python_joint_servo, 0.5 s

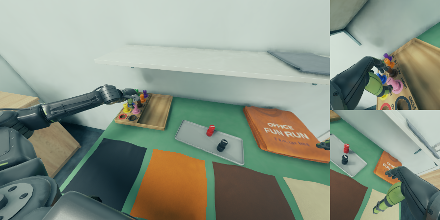R joints 30 126 -19 133 103 -47 34, 342 -358 224, 0 0 -100, 100 0 0, 96, tips 15 -12 123, 21 106 124, 4 106 125, -13 107 122, -28 104 102. L joints 70 74 -73 112 39 -56 61, 541 365 99, 27 4 -96, -95 -16 -28, 45, tips 15 -17 124, 23 -77 126, 6 -77 125, -10 -40 66, -21 -39 59. Torso joints 336. Base. Head 18 42. Camera 99 26 512, 71 23 -67, 31 -95 0
right.servo_j([0.517, 2.198, -0.337, 2.324, 1.791, -0.823, 0.597])
right.gripper.move(0.096)
right.move_thumb(0.015, -0.012, 0.123)
right.move_index(0.021, 0.106, 0.124)
right.move_middle(0.004, 0.106, 0.125)
right.move_ring(-0.013, 0.107, 0.122)
right.move_little(-0.028, 0.104, 0.102)
left.servo_j([1.216, 1.289, -1.280, 1.959, 0.689, -0.981, 1.070])
left.gripper.move(0.045)
left.move_thumb(0.015, -0.017, 0.124)
left.move_index(0.023, -0.077, 0.126)
left.move_middle(0.006, -0.077, 0.125)
left.move_ring(-0.010, -0.040, 0.066)
left.move_little(-0.021, -0.039, 0.059)
torso.move(0.336)
base.move(0.000, 0.000, 0.000)
head.move(0.316, 0.732)

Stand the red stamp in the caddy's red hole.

left.servo_j([1.217, 1.225, -1.267, 2.020, 0.669, -1.038, 1.085])
